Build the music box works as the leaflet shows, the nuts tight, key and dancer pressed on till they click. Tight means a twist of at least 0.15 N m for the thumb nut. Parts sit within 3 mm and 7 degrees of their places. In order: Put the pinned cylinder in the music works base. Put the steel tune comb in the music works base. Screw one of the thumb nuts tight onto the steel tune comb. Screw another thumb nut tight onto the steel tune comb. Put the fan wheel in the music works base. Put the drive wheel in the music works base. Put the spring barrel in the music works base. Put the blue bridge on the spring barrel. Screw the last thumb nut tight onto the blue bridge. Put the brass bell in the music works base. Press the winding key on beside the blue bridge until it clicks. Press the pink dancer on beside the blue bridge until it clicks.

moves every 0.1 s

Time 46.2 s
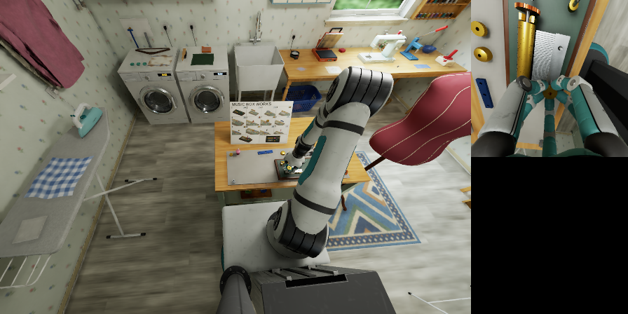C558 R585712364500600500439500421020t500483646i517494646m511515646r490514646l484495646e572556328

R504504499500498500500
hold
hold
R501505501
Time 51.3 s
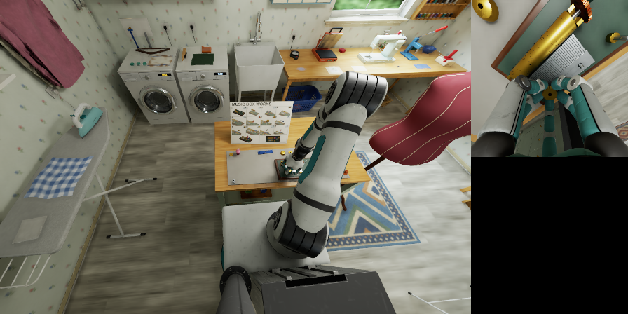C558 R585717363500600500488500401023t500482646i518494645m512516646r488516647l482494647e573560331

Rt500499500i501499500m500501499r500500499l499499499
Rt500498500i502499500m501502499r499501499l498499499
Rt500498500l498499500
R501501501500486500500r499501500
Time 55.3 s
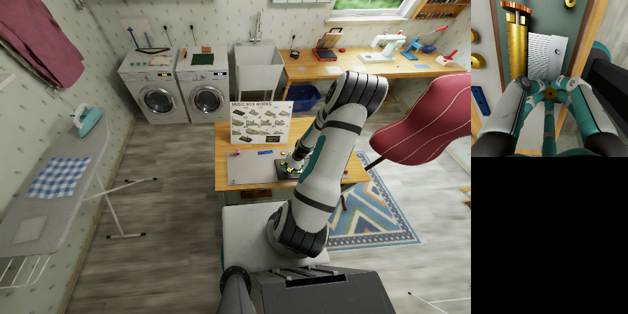C558 R585716363500600500428500430021t500482646i518494647m512516647r489514647l484495646e573560331

R501501501500551500500
R501501501500552500500t500505498m494493496
R501501502500553501500i492504496r505493496l507502497
R501501502500553501500m494494496l507501497
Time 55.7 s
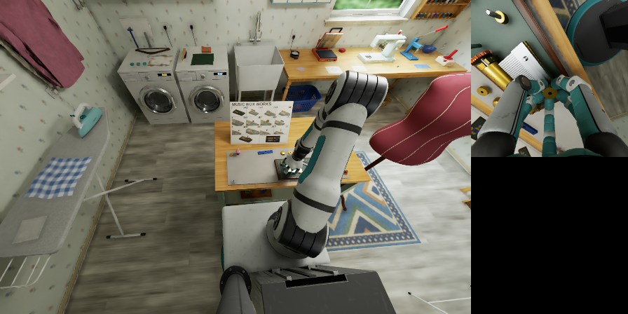C558 R585716363500600500400500501021t500482646i518493647m512515647r489514647l484495646e573560330

R501501501500553500500
R501501502500553500500
R501501502500553500500
R501501502500553501500
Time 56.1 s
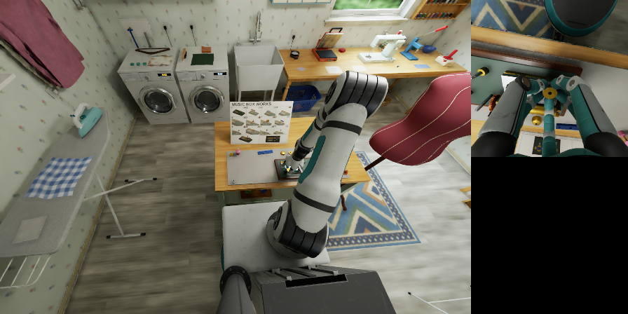C558 R585716363501600500430500572021t500482647i518493647m511515647r489514647l484494646e573560331

R501501502500552501500
R501501502500552500500
R501501502500553500500m495495497r505495497l506502497
R501501502500553500500
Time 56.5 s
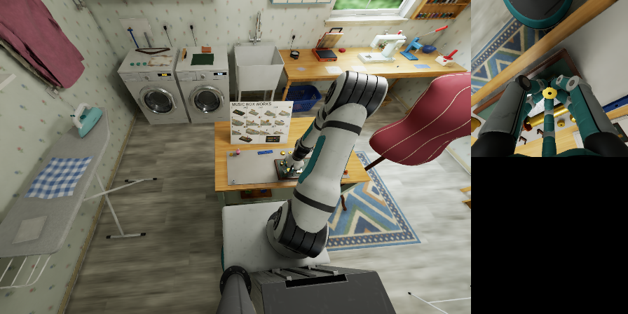C558 R585716363500600500502500600021t500482647i517494647m511515647r489514647l483494647e573560331

R501501502500553500500
R501501503500553500500
R501501503501553500500
R501501503501553500500
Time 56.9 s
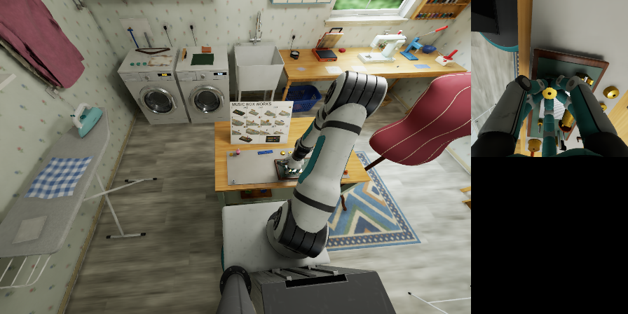C558 R585717363501600500572500569021t500482647i517494647m511515647r489514647l483494647e573560331

R501501503501553500500
R501502503500552501500
R502501503500552501500
R502501502500553500500i494503497m496494497r506493496l507501497
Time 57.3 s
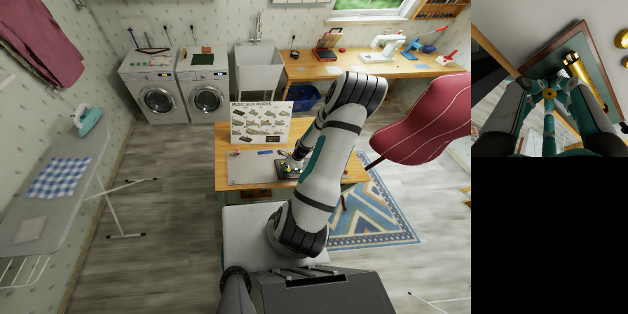C558 R585717363500600499600500498021t500482646i517494647m511516647r488514647l483495647e573560331

R502501502501553499500
R502501502501553500500
R502501502500553500500
R502502502500553500500
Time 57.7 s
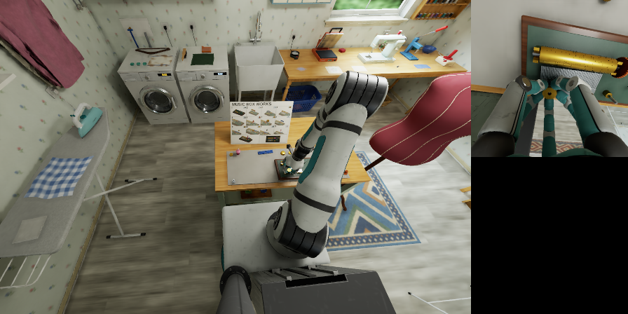C558 R585717363500600500568500427021t500482646i517494647m511515647r488514647l483495647e573560331

R501502502500552500500i495503498m496496498r505494497l505501498
R501501502500552500500t500502499i498501499m499498499r502498499l502500499
R502501502500551500500t500499500i500499500m500500499r499500500l499500500
R502502502500535500500m500500499
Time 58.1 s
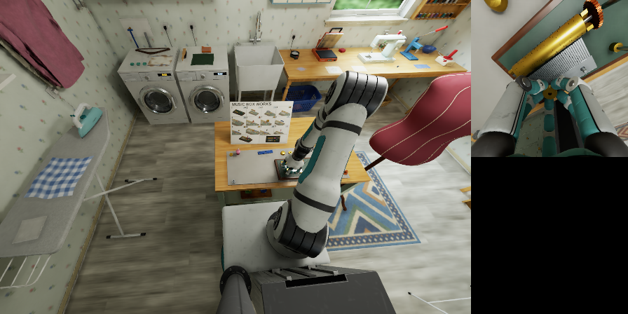C558 R585716363500600500497500400022t500482646i517494647m512516647r488515648l482495647e573560331

R501502501500515500500t500499500i501500500r499500500l499499500
Rt500498500i502500500m500501500r500500499l499499500
Rt500497500i503500500m501502500r499502499l497499500
R501501502500499500500t500497500i503499500m502503500r498502499l497499500
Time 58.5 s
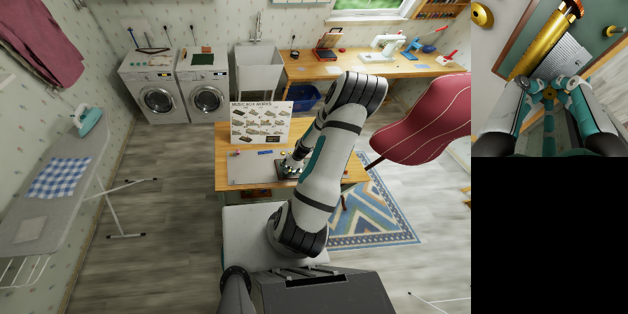C558 R585717363500600500484500401025t500480646i519493647m512517647r487516648l480494647e573560331

R501501501500484500500
R501501501500463500500i502500500m501501500r499502500
R501502501500450500500m500499500r500501500
R502502501500447500500
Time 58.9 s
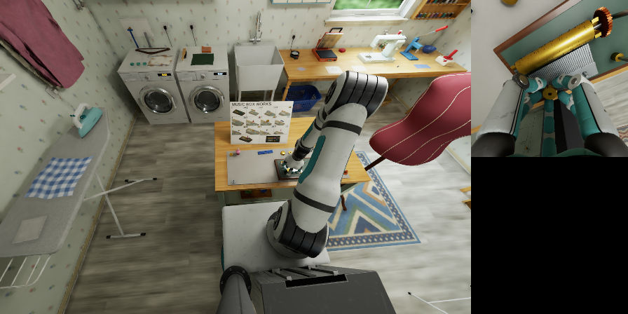C558 R585717363500600500530500405030t500478646i521493647m514519647r486518647l478493647e573560331

R502502501499448500500r501500500
R501501501499448500500
R501501501500447500500
R501501501500447500500l501500500
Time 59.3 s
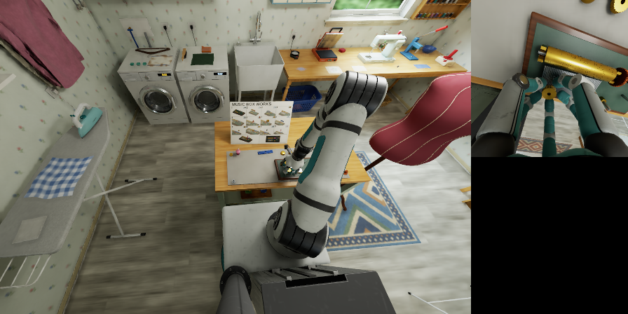C558 R585717363500600500589500454029t500478646i522493647m513518647r486518647l478493647e573560331

R501502501500448500500
R501502502500448500500
R501502501499447500500
R501501501499447500500
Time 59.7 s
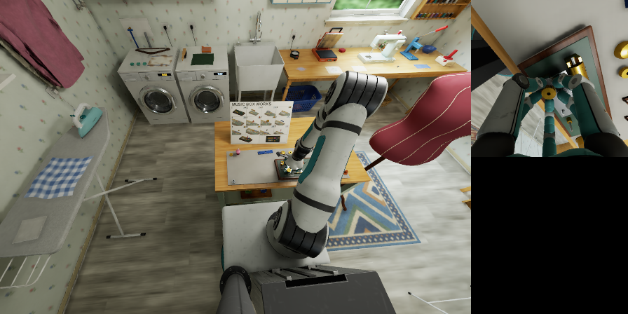C558 R585717363501600500595499531029t500478646i522493647m513518647r486518647l479493647e573560331

R501501501500448500500
R501501502500448501500
R502501502499447500500
R502502501499447500500
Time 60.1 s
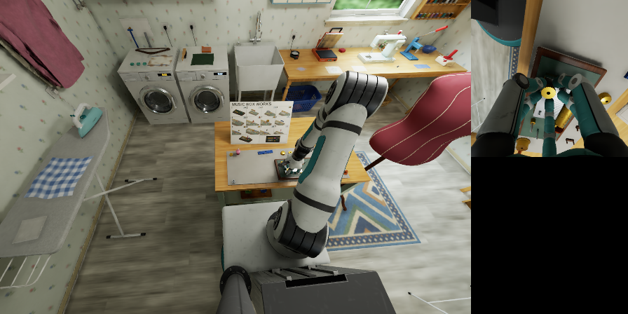C558 R585716363500600500545500589029t500478646i522493647m513518647r486518647l479493647e573560331

R501502501500447500500
R501501501500448500500
R501501501500448500500
R501502501500447500500
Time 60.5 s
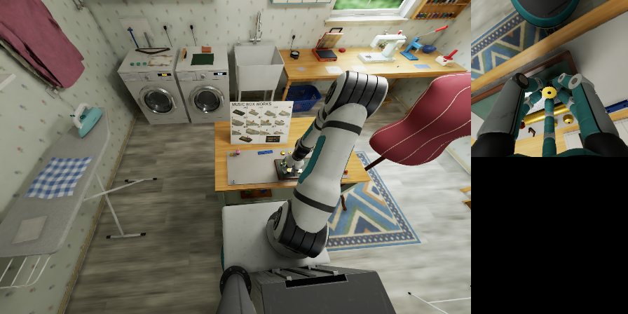C558 R585716363500600500469500595029t500478646i522493647m513518647r486518647l479493647e573560331

R501502501499447500500
R501501501499447500500
R501501501500447500500
R501501501500448500500
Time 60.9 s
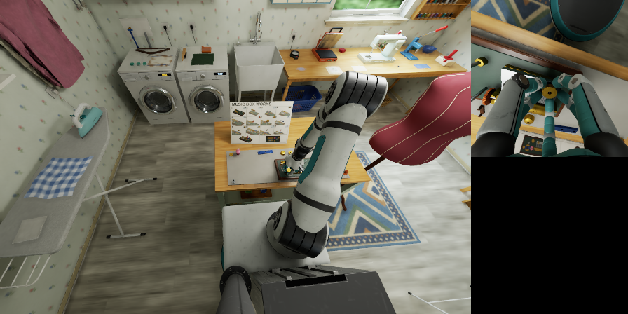C558 R585717363500600500410500544029t500478646i522493647m513518647r486518647l479493647e573560331

R501502501500448500500
R501502502500447500500
R502501501500447500500
R502501501500448500500t500503500i496501500m498497500r503497500l504501500
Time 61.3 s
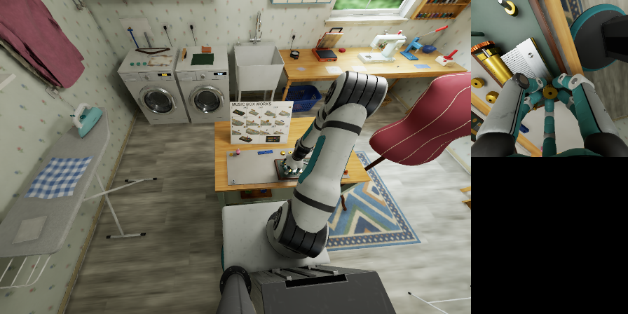C558 R585717363500600500406500467029t500478646i522493647m513518647r486518647l479493647e573560331

R501501501500448500500t500505500i494502500m497496500r504495500l506502500
R501502501500456500500l506502499
R501502502500476500500t500505500i494502499r504495499l507502499
Rt500501499i496501498m498497498r502497498l504501498
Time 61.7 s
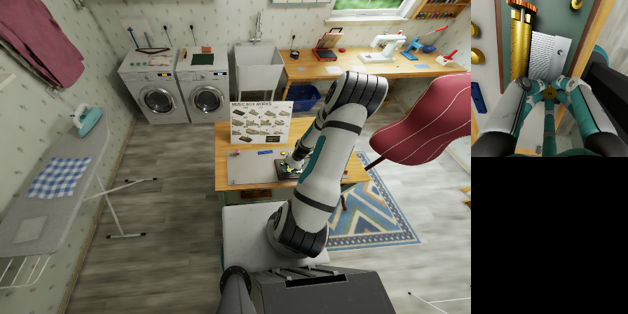C558 R585717363500600500441500420022t500482647i518494648m511517648r489515648l483494648e573560331

R501502501500499500500t500504497i492502495m495492495r505493495l508503495
Rt500507496i487504493m493488493r508489493l512505493
R501501502500508500500
R502501502500528500500t500506497i489504494m495491495r507491494l510505494
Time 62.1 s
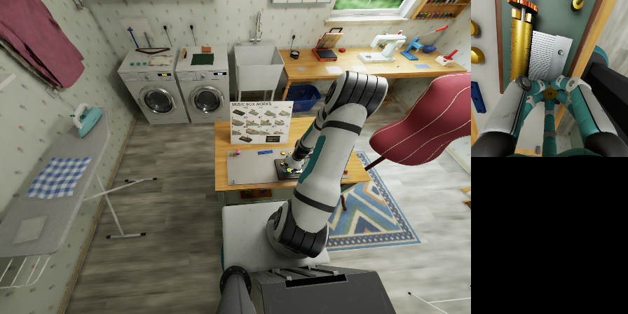C558 R585717363500600500438500422020t500483646i517494647m511515647r490515647l484494647e573560331

R502501501500545500500t500505497i490504495r506492495l509504495
R501501501500552500500t500504498i491504495m494493496r505492495l508503496
R501501501500553501500r504492495
R501501501500553501500i492505495m495493496r504492496
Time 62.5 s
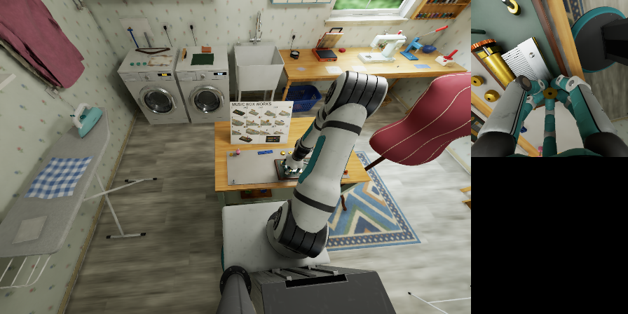C558 R585717363500600500401500483020t500482646i517493647m511515647r490515647l484495647e573560331

R501501501500553500500m495494496r503493496l507503496
R501501502499553500500i492505496
R501501502500552500500
R501501502500552500500
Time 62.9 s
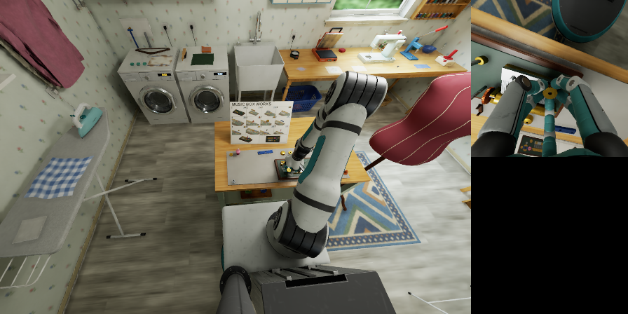C558 R585717363501600500418500558020t500482646i518493647m511515647r490515647l484494647e573560331

R501501502500553500500
R501501502500553501500
R501501502500553501500
R501501502500553500500
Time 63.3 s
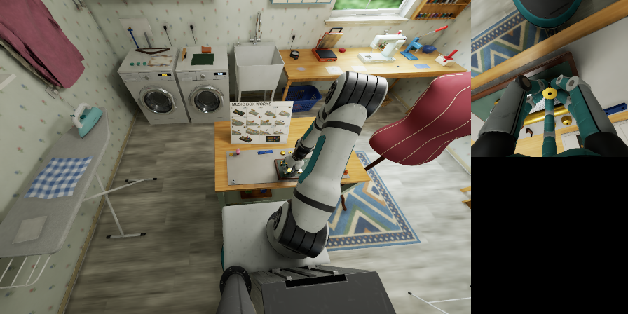C558 R585717363500600500484500599020t500482646i518493647m511515646r489514647l483494647e573560331

R501501502500553500500
R501501502500553500500
R501501503500552500500
R501501503501552500500
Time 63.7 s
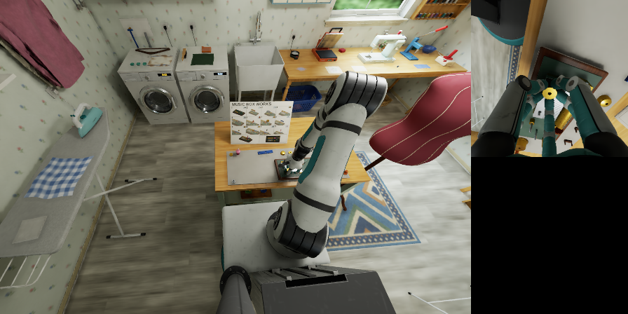C558 R585717363500600499559501581020t500482646i517494647m511515646r489514647l483494647e573560331

R501501503501553500500
R501501503500553500500
R501501503500553500500
R502501502500553500500i493505496m497494497r505493497
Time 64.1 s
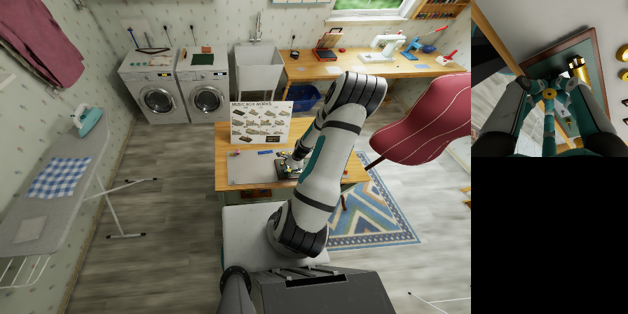C558 R585717363500600500599500515021t500482646i517494647m510515646r489515647l483494647e573560331

R502501502500552500500
R502501502500552500500
R502501502501553500500
R502501502501553500500
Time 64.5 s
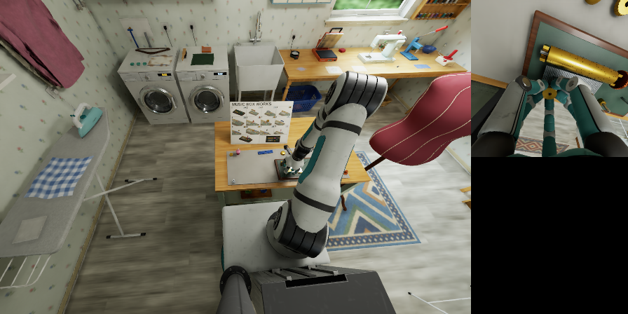C558 R585717363500600500580500440021t500482646i517494647m511515646r489515647l483494647e574560331

R502501502500553500500
R501501502500553500500t500503498i495503497m498495498r504495497l506503497
R501501502500553500500t500501499i498501499m499498499r501498499l502501499
R502501502500550500500t500499500i500499500m500500499r499500500l500499500
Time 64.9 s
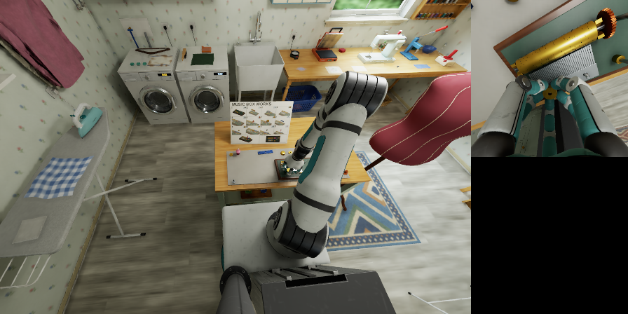C558 R585717363500600500514500401021t500482646i517494647m511516647r489515648l483495647e573560331

R502501502500533500500i501500500m500500499r499500500l499499500
Rt500499501m500501500r499500500l499499500
R501502501t500498500i501500500m500501500r499500499l499499500
Rt500496500i503499500m502502500r498501499l497499500
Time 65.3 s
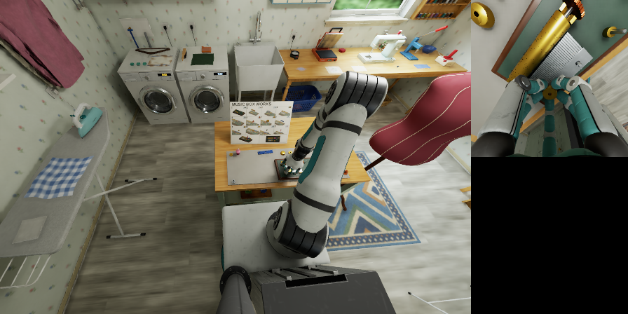C558 R585717363500600500485500401025t500481647i518494647m512517647r488517648l481494647e573560331

Rt500497500m502502500r498502499
hold
R501501501500490500500i502500500m500501500l498500500
R501501501500470500500m500499500
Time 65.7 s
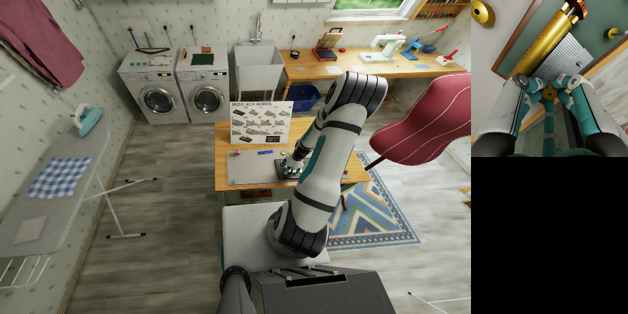C558 R585717363500600500491500400030t500478646i521493647m513519647r486519647l479493647e573560331

R501501501499454500500m500499500r501500500
R501502501499448500500
R501502501500447500500l500500499
R501501501500448500500
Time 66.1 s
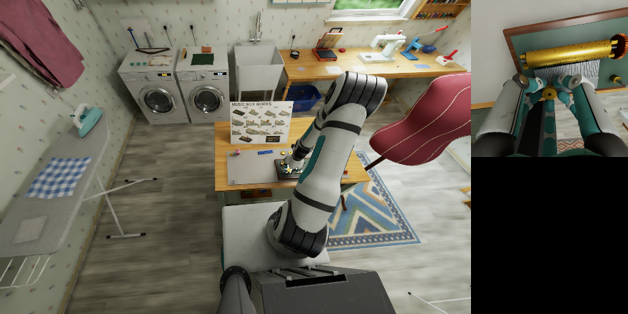C558 R585717363500600500560500420029t500478647i522493647m513518647r487519647l478493647e573560331

R501501501500448500500
R501502501500447500500
R502502501500447500500
R502501502499447500500
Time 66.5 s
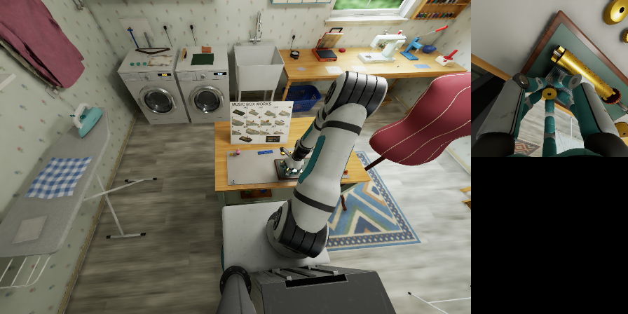C558 R585717363500600500599500486029t500478647i522493647m513518647r487519647l478493646e573560331

R501501502499448500500
R501502501500448500500
R501502501500447501500
R501501501499447500500
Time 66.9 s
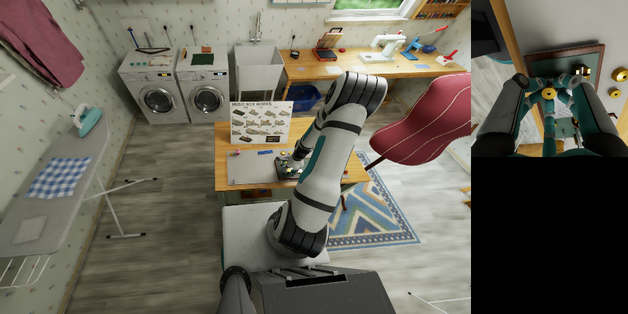C558 R585717363500600500580500561029t500478647i522493647m513518647r487519647l478493646e573560331

R501501501500448500500
R501501501500448500500
R502501501500447500500
R501502502499447500500
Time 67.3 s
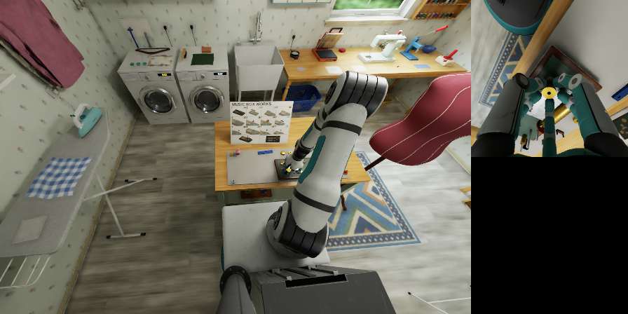C558 R585717363500600500513500599029t500478647i522493647m513518647r487519647l478493646e573560331

R501502502499448500500
R501501501500447500500
R501501501500447500500
R501502501500448500500
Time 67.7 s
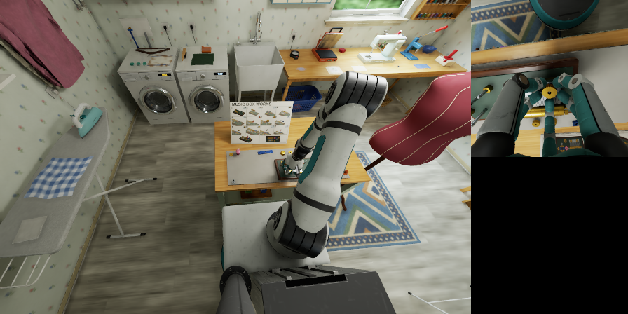C558 R585717363500600500439500579029t500478647i522493647m513518647r487519647l478493646e573560331

R501502501500448500500
R501501501500447500500
R501501501500447500500
R502501501500447500500
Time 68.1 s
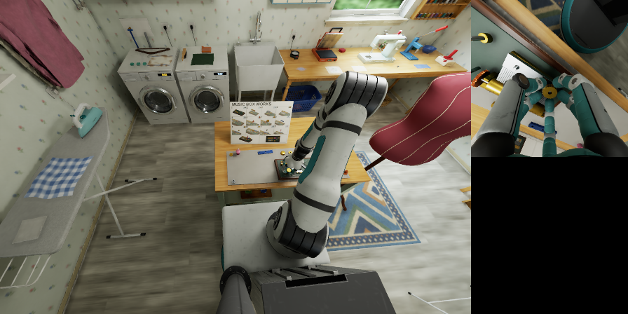C558 R585717363500600500401500512029t500478647i522493647m513518647r487519647l478493646e573560331

R502502501500448500500
R501502501500448500500t500502500i497501499m498498500r502497499l501500500
R501501501500447500500t500505500i494502499m497496500r503495499l504501500
R501501501500451500500m497496500r503495500
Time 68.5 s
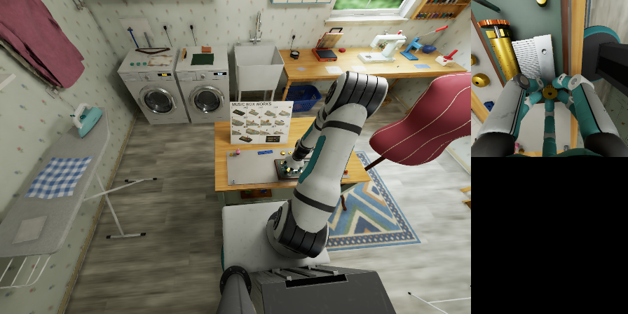C558 R585717363500600500422500438025t500480647i520494647m512517647r488517647l479493646e573560331

R501501502500470500500t500505500i495502500m497495500r503496500l504501500
R501502502500489500500t500500499i500499500m500500499r500501500l504501500
Rt500500499r500501499l504501500
Ri500499499l502501500
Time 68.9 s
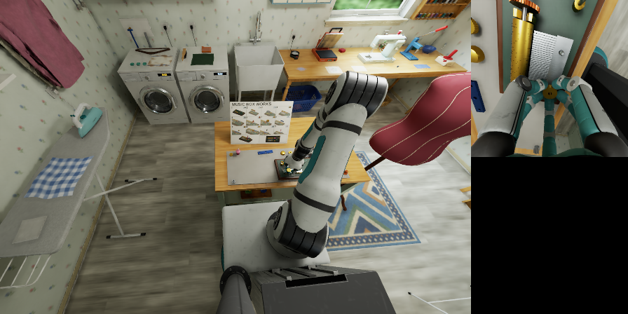C558 R585717363500600500442500419023t500481647i519494647m512516647r488516647l483494647e573560331

Rt500505498i493502497m495493497r505494497l504501497
Rt500508497i488504495m492489495r507490495l508503495
R502501501500512500500t500507498i489503496m493490496r506491496l506502496
R501501501500533500500t500505498i491503496m494492496r505493497
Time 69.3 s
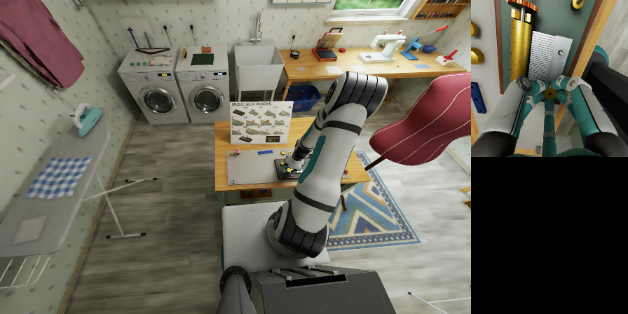C558 R585717363500600500436500423020t500483646i518494647m511515647r489515647l484495646e573560331

R501501501500547500500i493503496m495493496r505494497l505501497
R501502501500552500500
R501502502500553500500i492503495m494492495r506494496l506502497
R501501502500553500500t500506497i491504496r506493496
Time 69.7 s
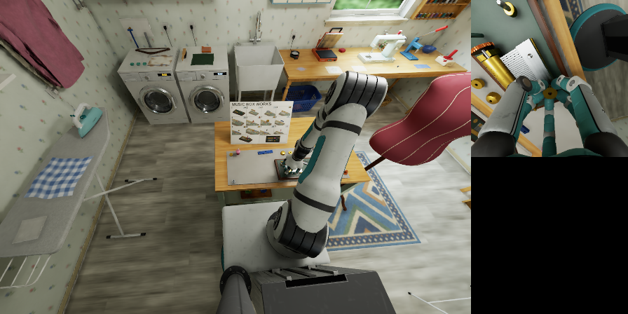C558 R585717363500600500401500487020t500483647i518494647m511515647r489514647l484494646e573560331

R501501501500552501500
R501502501500552501500m493493496r505494496
R501502502500553500500
R501501502500553500500
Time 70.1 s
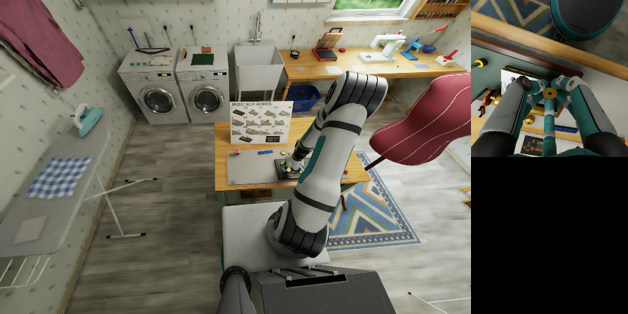C558 R585717363500600500421500561020t500482647i518494647m511515647r489514647l484494646e573560331

R501501502500553500500
R501502502500553500500
R501502502500553501500i491503495l505502497
R501501502500553501500
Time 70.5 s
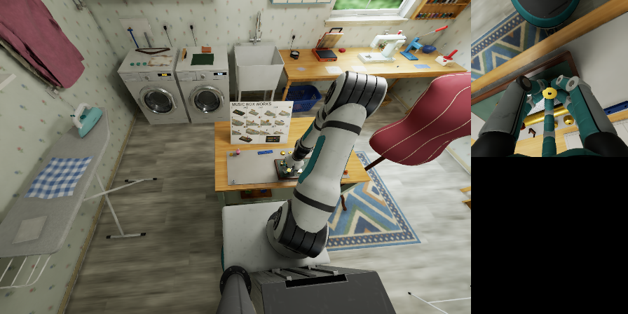C558 R585717363500600500488500599020t500482647i518494647m511515647r489514647l483494646e573560331

R501501502500552500500
R501502502500552500500
R501501502500553500500
R501501502500553500500
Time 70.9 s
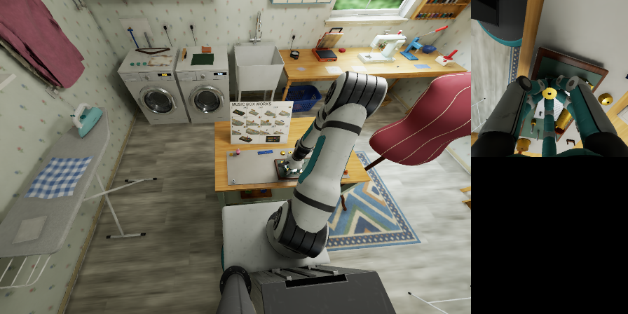C558 R585717363500600500562500578020t500482647i517494647m510515647r488514647l483494646e573560331

R501502502500553500500
R501501502500553500500
R501501502500552500500i493503497m495493496l506501498
R501502502500552500500
